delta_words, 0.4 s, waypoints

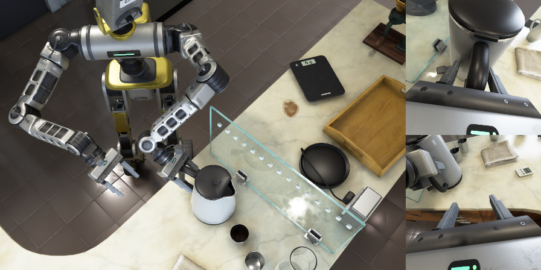R -270 1200 510, 69 58 -44, -53 0 -84, 71. L -51 1212 525, 70 60 -40, -50 1 -87, 61. Camera 1334, -2 86 50, 100 2 0

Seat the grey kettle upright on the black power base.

R right 0 L left 1 up 1 away 1 tipaway 0 close 28
